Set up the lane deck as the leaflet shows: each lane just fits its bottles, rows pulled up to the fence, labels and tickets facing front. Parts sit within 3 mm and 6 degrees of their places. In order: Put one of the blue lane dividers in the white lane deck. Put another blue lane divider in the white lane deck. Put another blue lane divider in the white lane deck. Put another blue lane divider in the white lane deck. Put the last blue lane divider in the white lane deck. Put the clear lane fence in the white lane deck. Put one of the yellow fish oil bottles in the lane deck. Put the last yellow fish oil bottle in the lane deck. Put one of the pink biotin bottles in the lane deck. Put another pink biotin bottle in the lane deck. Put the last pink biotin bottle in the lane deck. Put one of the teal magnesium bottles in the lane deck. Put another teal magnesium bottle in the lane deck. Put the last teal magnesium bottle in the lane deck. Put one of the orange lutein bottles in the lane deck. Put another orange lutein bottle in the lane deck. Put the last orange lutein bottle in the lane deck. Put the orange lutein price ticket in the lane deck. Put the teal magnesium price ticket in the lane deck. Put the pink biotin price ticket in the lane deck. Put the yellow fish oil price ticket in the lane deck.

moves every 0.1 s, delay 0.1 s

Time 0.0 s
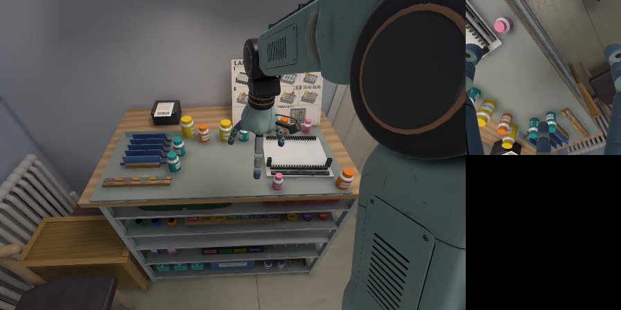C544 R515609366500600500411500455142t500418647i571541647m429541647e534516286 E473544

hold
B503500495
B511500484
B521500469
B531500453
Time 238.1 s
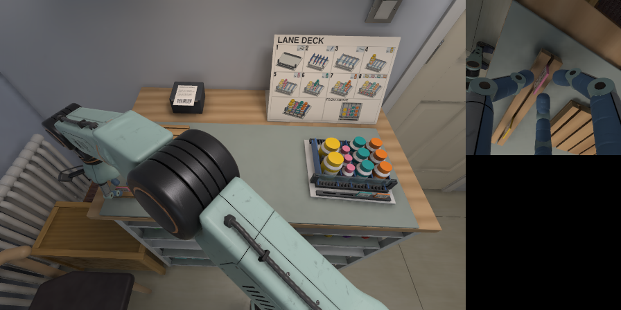C554 R416654333501600500504500600027t500478647i519511646m481511646e484564285 E503554

hold
hold
Rt500506500i496498500m504498500
hold
Rt500506500i496498500
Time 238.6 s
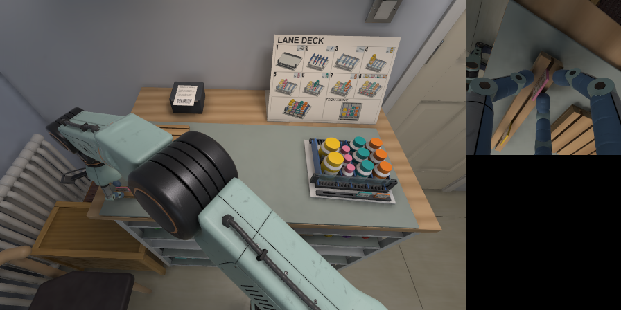C554 R416656333500600500504500600026t500479647i518510646m482510646e484565286 E503554

Rt500506500i496498500m504498500
Rt500506500i496498500m504498500
Rt500506500i496497500m504498500
Rt500506500i496497500m504498500
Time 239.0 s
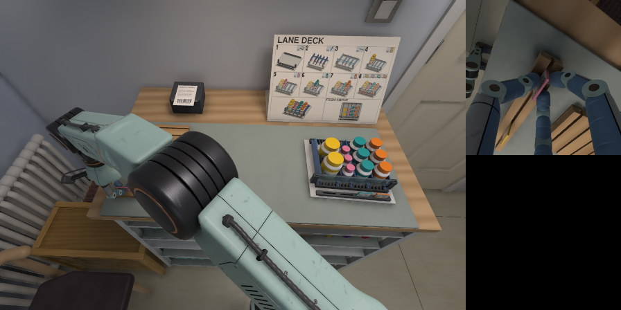C554 R416656333500600500504500600013t500488647i513508647m486508646e484565286 E503554

Rt500501499i496497500m504498500
Rt500500499i495497500m504497500
Ri494496499m505497500
Ri499499499m505497499
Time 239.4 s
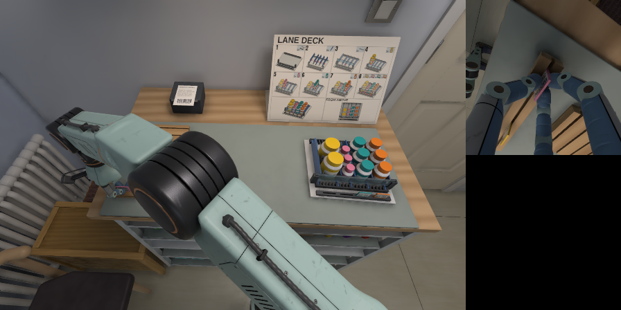C554 R416656333500600500504500600007t500489647i510506647m490506647e484565286 E503554

Rm505496499
Rt500506498i494496497m504497497
Rt500510495i488493493m508494494
Rt500513493i484490490m512492491
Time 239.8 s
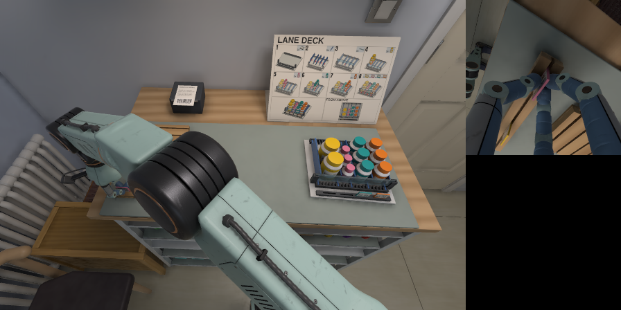C554 R416656333500600500504500600003t500489647i508505647m494505647e484565286 E503554

Ri487491491
Ri488491492
Rt500511494
hold
R500499500
R500493500
R502486500
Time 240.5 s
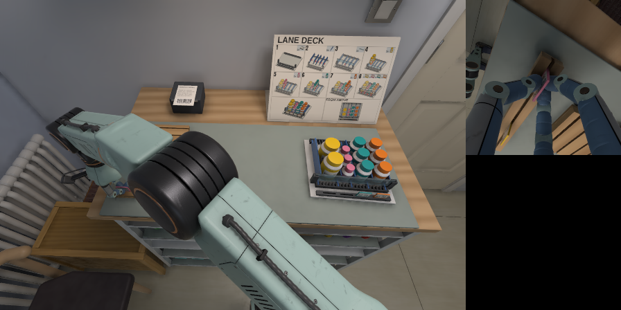C554 R416656333500600500504500600000t500490646i506504646m494504646e484565286 E503554

R511481499
R522479499
R536481499
R546485499
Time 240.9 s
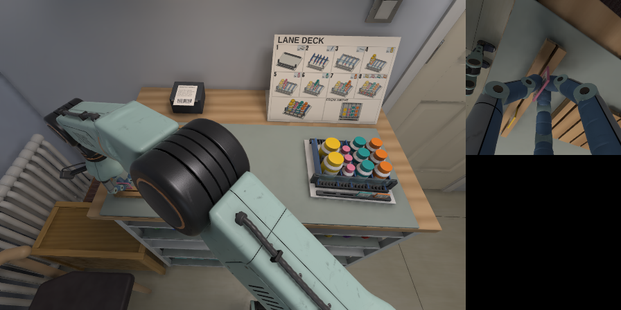C554 R421648332500600500504500600000t500490646i506504646m494504646e488556285 E503554

R552487499
R555489499499501498500i489490492m511492492
R555491499
R555493499
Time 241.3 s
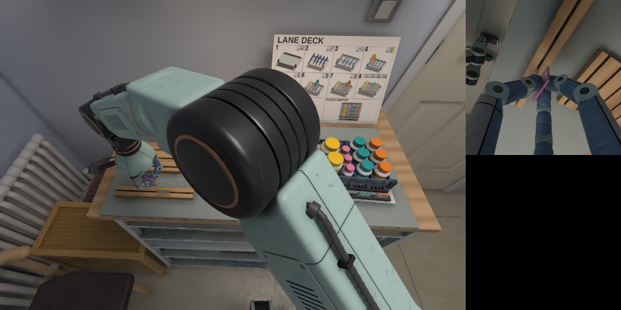C554 R440643332500600500505500600000t500490646i506504646m494504646e503540283 E503554

R555494499499501498500
R554495499
R554496499499500498500
R554496499499500498500
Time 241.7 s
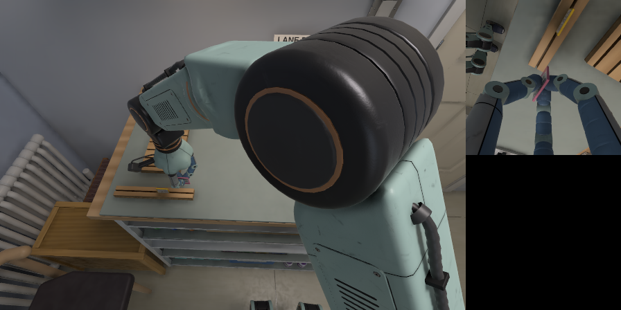C554 R467640331502600499506501600000t500490647i506504646m494504646e517529280 E503554

R555497499499501498500
R555498499499501498500
R555498499
R555498499499501498500
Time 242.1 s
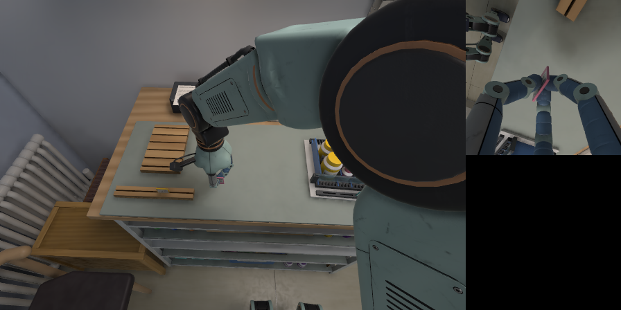C554 R491638331503600498507502600000t500490647i506504646m494504646e529522276 E503554

R554499499499501497500
R555500499
R555500499500500498500t500512494i490490493m510491493
R555501499500500498500
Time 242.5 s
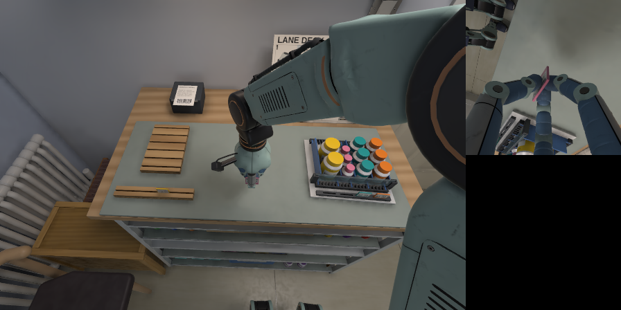C554 R515638330505600497508503600000t500490647i506504646m494504646e539517272 E503554

R554502499499501498500
R555502500499501498500
R555503500
R554504499499500498500
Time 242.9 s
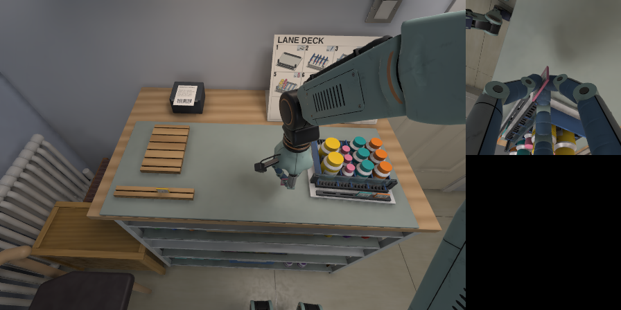C554 R539639329507600496509503600000t500490647i506504646m494504646e547515269 E503554

R554505499499501497500
R553506500
R552508501
R552511500
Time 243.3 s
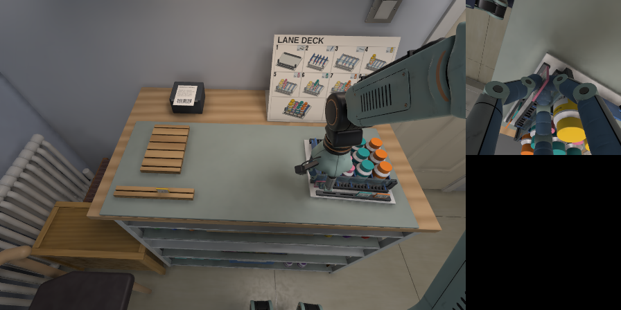C554 R563641329508600495510504599000t500490647i506504646m494504646e553516270 E503554

R543512500
R533513501500500498500
R520513501
R508511501
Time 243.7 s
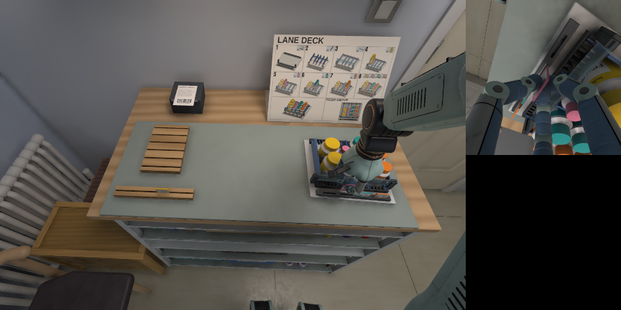C554 R582646328509599495510504599000t500490647i506504646m494504646e560518275 E503554

R502507500
hold
hold
Rt500513493i491489493m510492493
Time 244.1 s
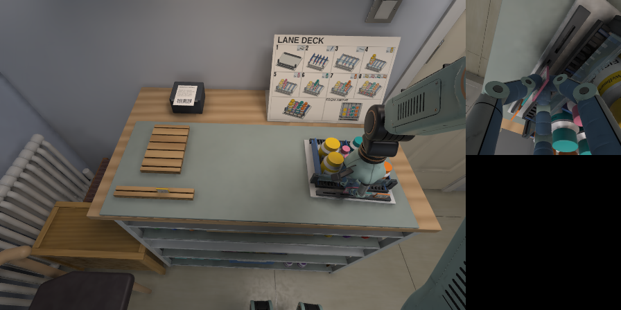C554 R584649328510599495510504599000t500490647i506504646m494504646e561520277 E503554

hold
R499503500501500499500
R499505500501500498500
R499505500500500498500
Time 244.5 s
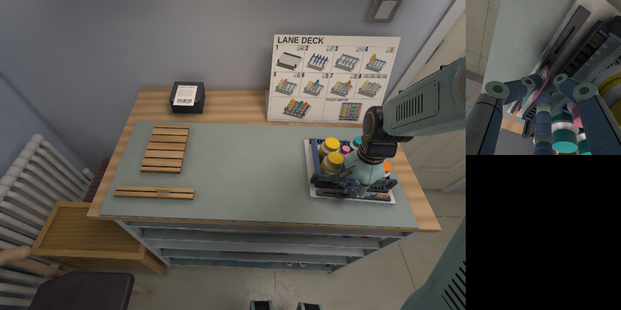C554 R584650328511599496510503599000t500490647i506503646m494504646e561520277 E503554

R500504501
R500504501
R499504500
R498503500501500502500
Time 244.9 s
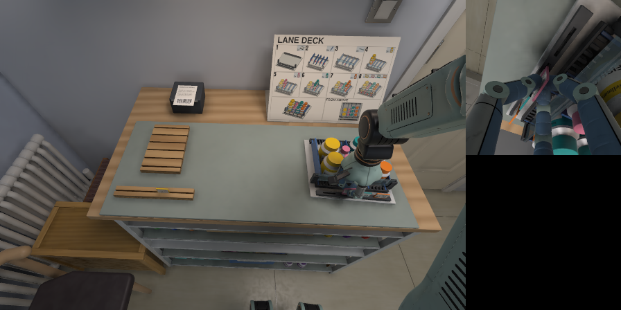C554 R583652328512599496510503599000t500490647i506503646m494504646e561521279 E503554

R498502500501500504500
R501503500500500508500m509492493
R504505500501500512500
R504504500501500509500
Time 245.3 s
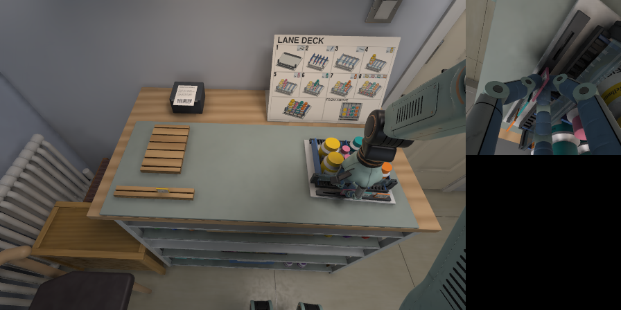C554 R583653328503600496510503599000t500490647i506503646m494504646e562521279 E503554

hold
hold
R499501500t500512493i493491494m506493495
R500502500t500508496i496494497m504495498
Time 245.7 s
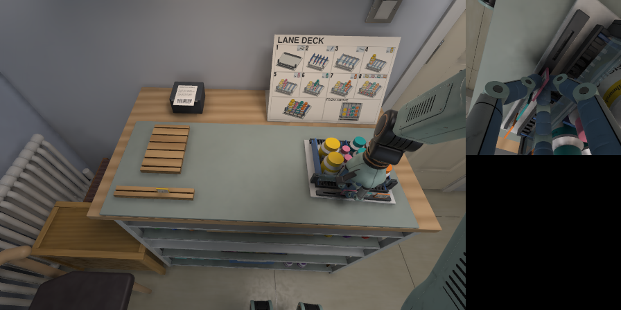C554 R584654328498600497509503600000t500490647i506503646m494504646e565522280 E503554

R500502500t500503499i498498499m501498499
Rt500499500i501500500m499500500
Rt500497500i503501500m498501500
Rt500495500i505502500m496502500
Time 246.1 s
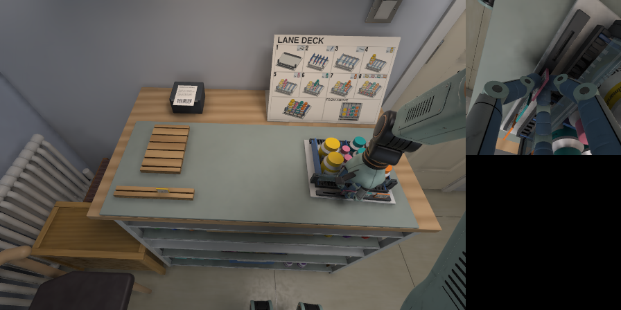C554 R584654328498600497509503600003t500488647i507504647m493504646e565522280 E503554

Rt500493499i509505500m492504500
Rt500495499m493504500
Rt500498499i505503500
Rt500501500i501501500
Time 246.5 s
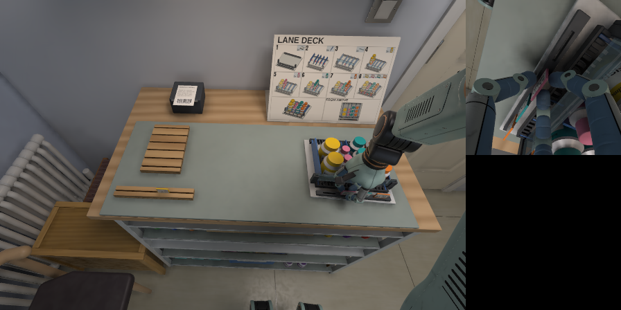C554 R584654328498600497509503600019t500481646i515508646m486508646e565522280 E503554

hold
hold
R500493500
R499486500
R493483500
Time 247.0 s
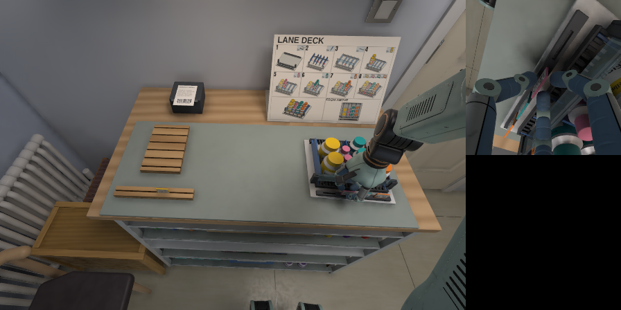C554 R584652328498600497509503600019t500483646i515509646m485509646e564522279 E503554

R484483500t500496500i504502500m497502500
R471485500
R459489500
R451493500500499500500
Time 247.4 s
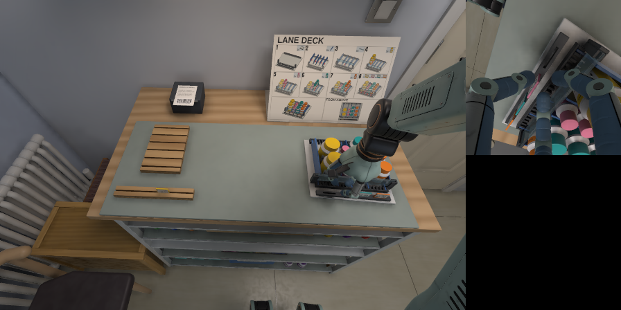C554 R574645328499600497509503600025t500479646i518510646m482510646e560518274 E503554

R449495501
R447496501
R447497501
R447498501501499501500
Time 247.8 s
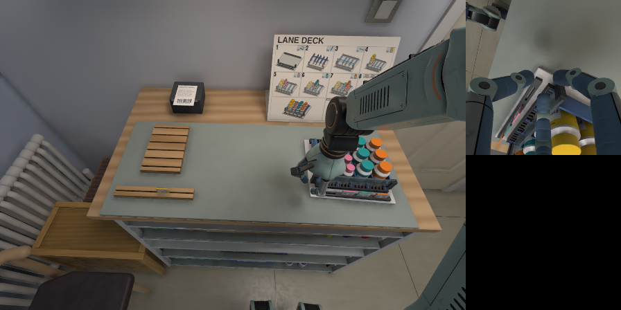C554 R552643329499600497508503600027t500479646i519511646m482511646e553516271 E503554

R447499501
R448499501
R447500501500500500500
R447500502
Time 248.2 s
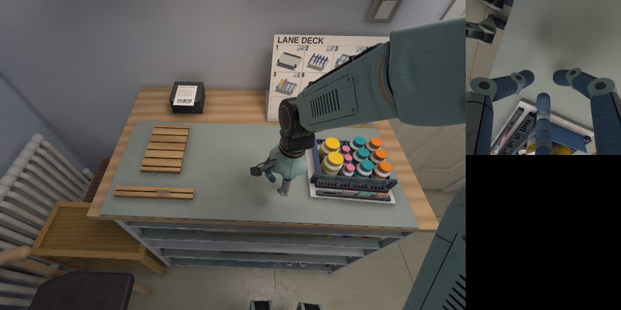C554 R529643329500600498508502600027t500479646i519511646m482511646e546516271 E503554

R447500502500499501500
R447500501501499501500
R447500501
R447501501
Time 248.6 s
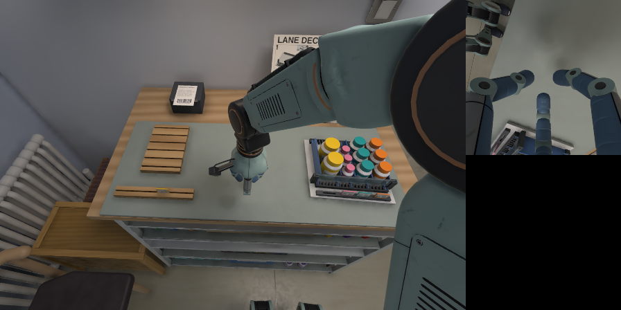C554 R505643330500600499507501600027t500479646i519511646m482511646e537519274 E503554

R448502501500499501500
R447502501
R447502501501499501500
R447503501
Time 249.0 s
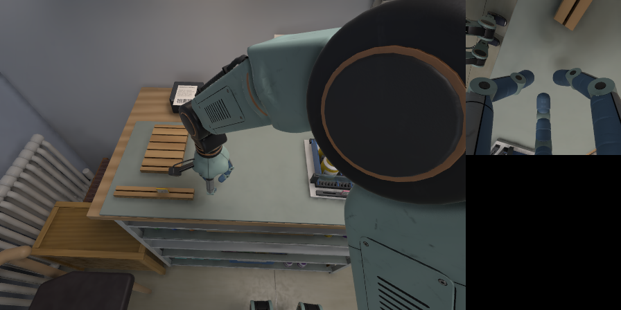C554 R482643330500600499506501600027t500479646i519511646m482511646e526524278 E503554

R448504501
R448505501500499500500
R450506501
R459507501
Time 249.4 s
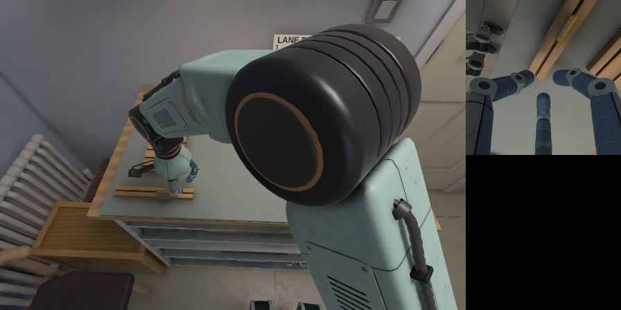C554 R460645331501600500505500600027t500479646i519511646m482511646e513531281 E503554

R467507501
R478508501
R487507501
R494504500
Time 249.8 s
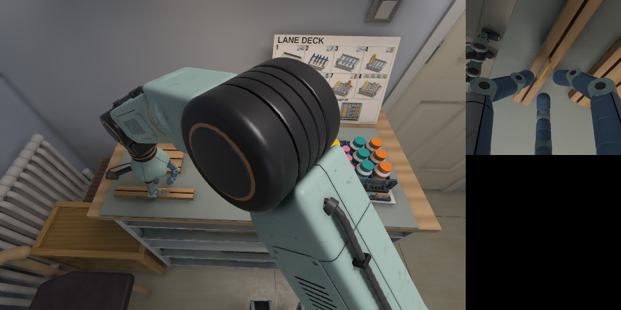C554 R447649331501600499505500600027t500479646i519511646m482511646e504539284 E503554

hold
hold
hold
R502508501
